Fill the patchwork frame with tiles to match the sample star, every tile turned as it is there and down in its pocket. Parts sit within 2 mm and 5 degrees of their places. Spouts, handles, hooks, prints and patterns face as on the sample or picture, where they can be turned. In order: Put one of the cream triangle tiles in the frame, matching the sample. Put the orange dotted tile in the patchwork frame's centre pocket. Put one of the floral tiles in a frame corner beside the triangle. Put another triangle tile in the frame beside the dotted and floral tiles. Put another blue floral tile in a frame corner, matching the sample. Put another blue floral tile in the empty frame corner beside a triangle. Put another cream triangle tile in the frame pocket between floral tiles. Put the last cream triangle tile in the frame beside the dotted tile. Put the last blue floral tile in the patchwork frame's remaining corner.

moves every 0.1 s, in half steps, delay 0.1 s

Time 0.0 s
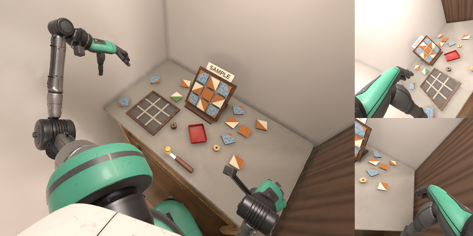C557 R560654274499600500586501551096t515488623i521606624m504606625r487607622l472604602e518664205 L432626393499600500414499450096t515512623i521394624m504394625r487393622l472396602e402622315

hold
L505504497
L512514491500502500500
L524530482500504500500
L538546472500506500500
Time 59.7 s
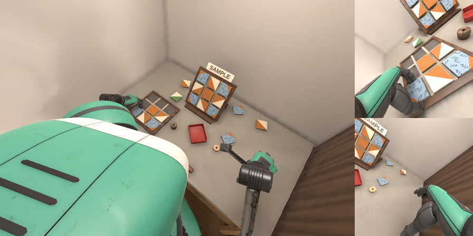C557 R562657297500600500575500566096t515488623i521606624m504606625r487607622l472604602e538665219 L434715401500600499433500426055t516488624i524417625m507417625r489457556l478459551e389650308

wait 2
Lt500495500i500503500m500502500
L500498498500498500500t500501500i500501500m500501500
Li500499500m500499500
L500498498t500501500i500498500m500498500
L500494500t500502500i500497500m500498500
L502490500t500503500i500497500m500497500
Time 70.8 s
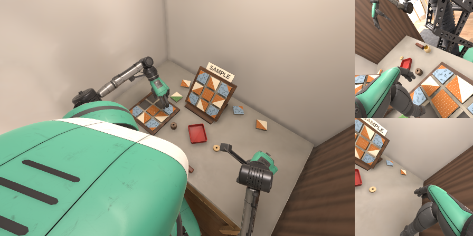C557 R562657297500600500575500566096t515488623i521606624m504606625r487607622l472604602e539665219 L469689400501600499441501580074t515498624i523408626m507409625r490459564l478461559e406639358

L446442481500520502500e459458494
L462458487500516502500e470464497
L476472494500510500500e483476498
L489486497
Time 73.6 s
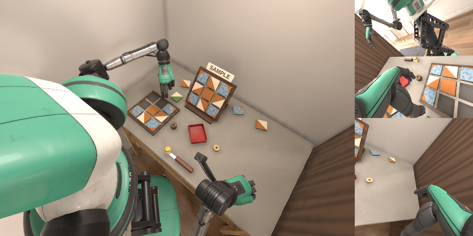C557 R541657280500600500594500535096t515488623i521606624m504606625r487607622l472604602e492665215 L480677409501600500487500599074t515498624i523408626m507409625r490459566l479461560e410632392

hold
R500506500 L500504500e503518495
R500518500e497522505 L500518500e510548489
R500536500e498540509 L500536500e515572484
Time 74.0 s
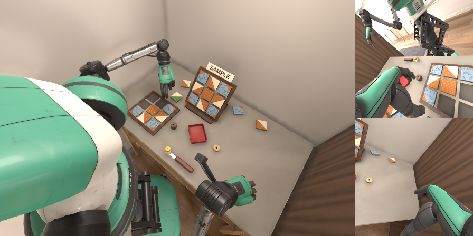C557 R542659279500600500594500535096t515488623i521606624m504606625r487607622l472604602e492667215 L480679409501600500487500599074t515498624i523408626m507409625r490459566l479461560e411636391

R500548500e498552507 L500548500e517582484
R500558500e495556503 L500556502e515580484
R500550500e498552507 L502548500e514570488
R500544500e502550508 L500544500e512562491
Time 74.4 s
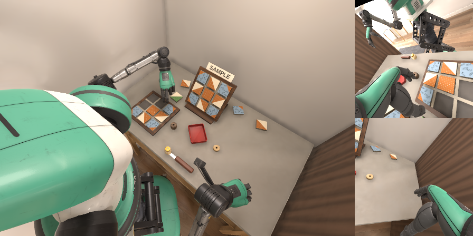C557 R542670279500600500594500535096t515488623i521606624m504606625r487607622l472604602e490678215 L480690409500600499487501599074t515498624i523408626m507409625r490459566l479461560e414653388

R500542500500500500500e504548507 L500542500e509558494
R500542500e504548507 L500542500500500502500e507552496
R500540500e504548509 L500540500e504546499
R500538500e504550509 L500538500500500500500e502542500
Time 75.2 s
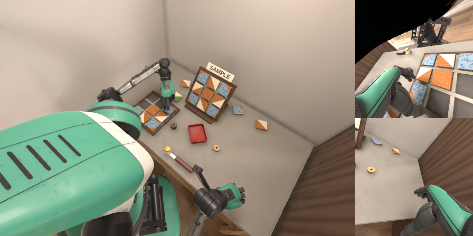C557 R542683279500600500594500535096t515488623i521606624m504606625r487607622l472604602e493696220 L480703409500600500487500599074t515498624i523408626m507409625r490459566l479461560e415670387

hold
hold
hold
L500502500500496500500
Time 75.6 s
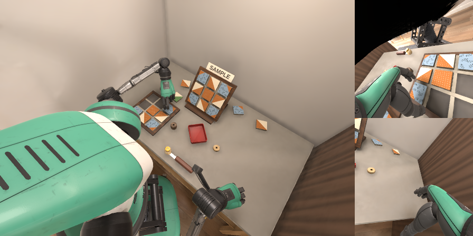C557 R541683279500600500594500535096t515488623i521606624m504606625r487607622l472604602e492696220 L480703409500600500487500599074t515498624i523408626m507409625r490459566l479461560e415670387

L499502502500490500500e487494499
L497502505500482500500e479486499
L496502507500474500500e475484498
L499504511500468498500e472484497
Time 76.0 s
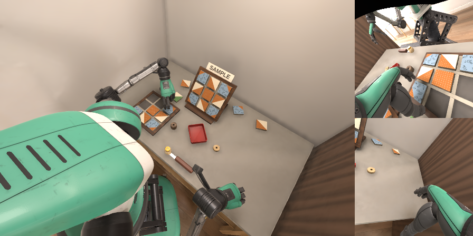C557 R541683279500600500594500535096t515488623i521606624m504606625r487607622l472604602e492696220 L480704410500600500475500597074t515498624i523408626m507409625r490459566l479461560e412668387

L501506514500464500500e474484496
L505504521500462500500e479484497
L509502527500462500500e487492497
L514504532500462500500e497502497
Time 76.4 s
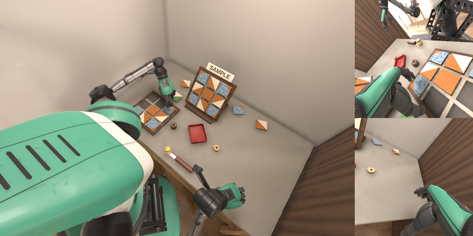C557 R541683279500600500594500535096t515488623i521606624m504606625r487607622l472604602e492696220 L480705414500600500450500586074t515498624i523408626m507409625r490459566l479461560e408665386

L519504536500462500500e504506499
L526504545500462498500e512502505
L531504552500462500500
L543502564500462500500e533500517
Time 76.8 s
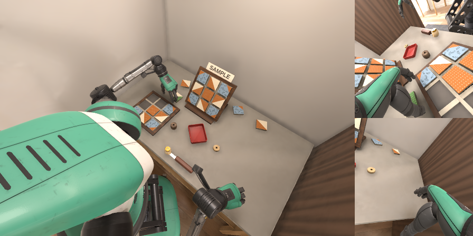C557 R541683279500600500594500535096t515488623i521606624m504606625r487607622l472604602e492696220 L486705423500600499428500569074t515498624i523408626m507409625r490459566l479461560e410665388

L551502572502462500500e545498524
L559504580502464500500e553486532
L563504585502464500500e561474538
L565504589502466500500e567462539
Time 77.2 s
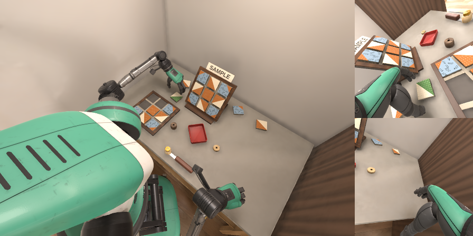C557 R541683279500600500594500535096t515488623i521606624m504606625r487607622l472604602e493696220 L497707439500600499412500547074t515498624i523408626m507409625r490459566l479461560e421662394

L565504587501468498500
L557508579502472500500
L547512565502476500500
L530516544502484500500
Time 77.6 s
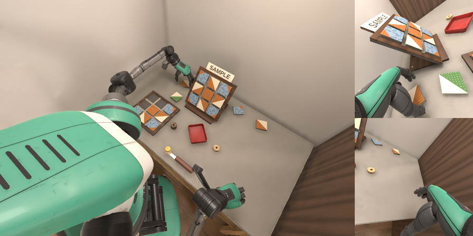C557 R542683279500600500594500535096t515488623i521606624m504606625r487607622l472604602e492696219 L509708455500600499404500528074t515498624i523408626m507409625r490459566l479461560e437655400

L516518525502492500500
L508512508
hold
L500500500502500500500
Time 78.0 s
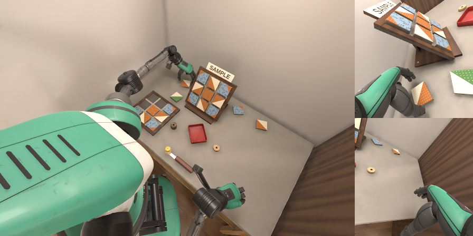C557 R541683279500600500594500535096t515488623i521606624m504606625r487607622l472604602e492696220 L511711459500600500403500525074t515498624i523408626m507409625r490459566l479461560e442655400

hold
hold
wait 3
L498512500500502498500
L496524501499504496500t500497500i500502500m500503500
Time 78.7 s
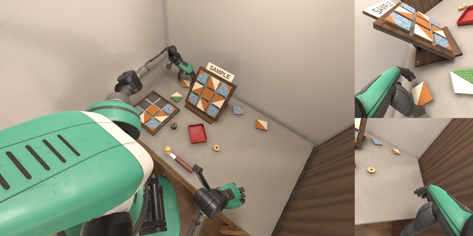C557 R541683279500600500594500535096t515488623i521606624m504606625r487607622l472604602e492696220 L511711459500600500403500525074t515498624i523408626m507409625r490459566l479461560e442655400

L496530501t500492500i500508500m500508500
L499528502t500499500i501500500m500501500
L499522502t500487500i500505500m499506500r500500499l500500499
L500512500t499499500i500502500m500503500r499500500l499500500
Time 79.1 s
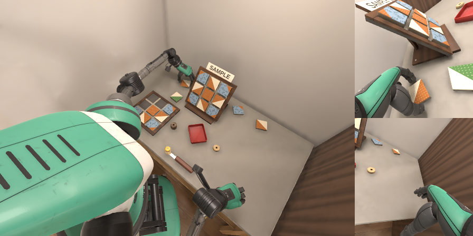C557 R541683279500600500594500535096t515488623i521606624m504606625r487607622l472604602e492696220 L510717459502600500404502526066t515493625i524412626m507413625r490459566l479461560e445657399

Lt500497500i500504500m500505500r500500501l500500501
Lt500502500i500504500m500500499l500500501
L500500500500500498500t501482498i499508500m500508499r500500499l501500499
Lt502465492i499516498m499516496r500500497l501500497
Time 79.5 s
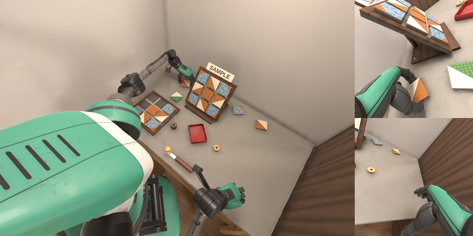C557 R541683279500600500594500535096t515488623i521606624m504606625r487607622l472604602e492696220 L510718459502600500404502526057t515489625i524417626m506417625r490459566l479461560e445658399

Lt503457487i498520497m499520495
Lt503466491i499517497m499517496r500500497l501500497
L498498500t502472494i499515498m500515497r500500497
L498488500t501481497i500510499m500511498r500500497l500500498
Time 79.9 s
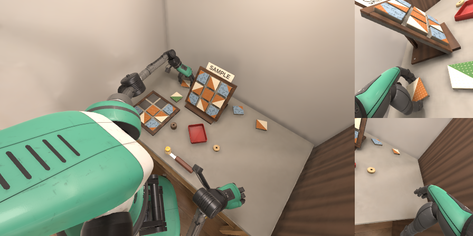C557 R541683279500600500594500535096t515488623i521606624m504606625r487607622l472604602e492696220 L511718459503600500404503526053t515485624i523417625m506418625r490460562l480461556e445658399

L497474497t500488498i500507499m500508499r500500497l500500498
L486458485500504500500t500492499i500505500m500506500l500500498
L474448469500510500500t500493500i500503500m500505500r500499497l500499498
L459454452498516499500t500494500m500504500
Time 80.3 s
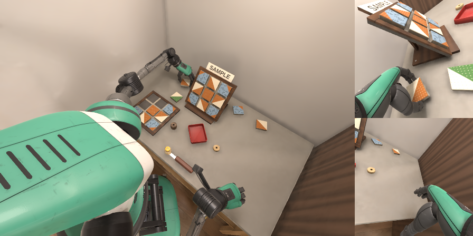C557 R542683280500600500594500535096t515488623i521606624m504606625r487607622l472604602e492696220 L509712457502600500404502528055t515488624i524418625m506418625r491460559l479461554e437656400

L446468441498518499500t501494500r499498499
L434482432498522499500t501491499i500504500m500505499r499499501
L428492425498524499500t501487499i499506500m500506499r499499500l500499499
L423498422496526499500t501486499m500507499r500499499
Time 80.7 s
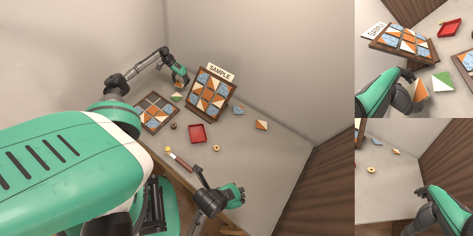C557 R541683279500600500594500535096t515488623i521606624m504606625r487607622l472604602e492696219 L497706445504600499409504541055t515488625i524418625m506418625r490458558l479460553e420661394

L422500420496526499500t500487499r500499498
L422502420497526497500t500488499l500499499
L425506422497524497500
L433510428496522499500
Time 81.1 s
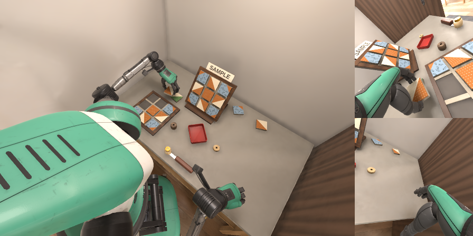C557 R541683279500600500594500535096t515488623i521606624m504606625r487607622l472604602e492696220 L482705428506600497418506557055t515487625i523418626m506418625r490457557l478458551e406668383

L443516438496520499500t500489499i500505500m500506499
L460520456498516499500t500490499
L477522475
L491518490498504500500
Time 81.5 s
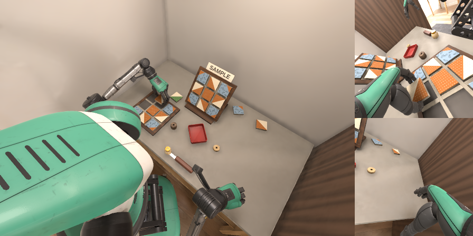C557 R541683279500600500594500535096t515488623i521606624m504606625r487607622l472604602e492696220 L471708417506600496426508567055t515488625i524418626m506418625r490457556l478458551e400671376

hold
L500502500498500500500
hold
hold
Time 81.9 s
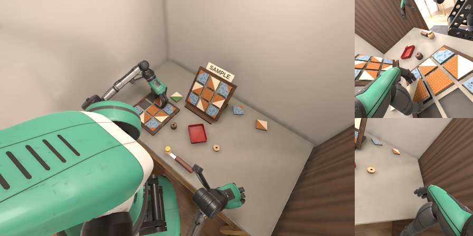C557 R542683279500600500594500535096t515488623i521606624m504606625r487607622l472604602e492696220 L470710417506600494426508567055t515488625i524418626m507418625r490457556l478458551e400671375

hold
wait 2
L504508499501500498500
L506516500503500495500
L504518501503498497500
